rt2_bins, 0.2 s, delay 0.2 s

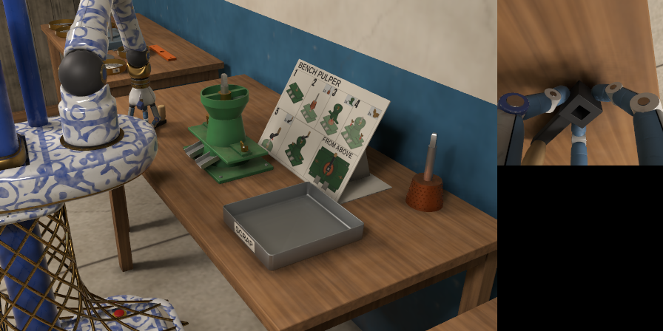R 273 382 798, 0 0 -100, -69 73 0, 32, tips 0 -22 146, 21 11 146, -24 12 146. Base. Camera -77 -1374 1564, 34 82 -46, 92 -39 -1

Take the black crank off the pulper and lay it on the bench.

0 128 128 148 128 128 128 185 128 125 128 131 130 128 125 129 129 128 128 128
